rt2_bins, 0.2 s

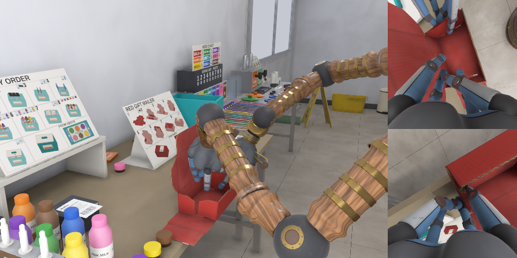R 690 -110 798, 44 22 -87, 82 30 49, 0, tips 0 21 160, 32 5 190, 0 24 186, -32 4 190. L 688 54 879, 20 -47 -86, -94 -33 -4, 0, tips 0 -27 161, 32 -5 190, -1 -37 191, -32 -3 190. Base. Camera 265 1083 1377, 40 -87 -29, -91 -42 0

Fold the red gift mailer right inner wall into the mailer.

0 128 128 128 128 128 128 255 128 128 128 127 128 128 127 128 128 128 128 128 133 110 125 124 141 153 255 128 127 127 128 128 128 128 128 128 128 128 128 128 128 128
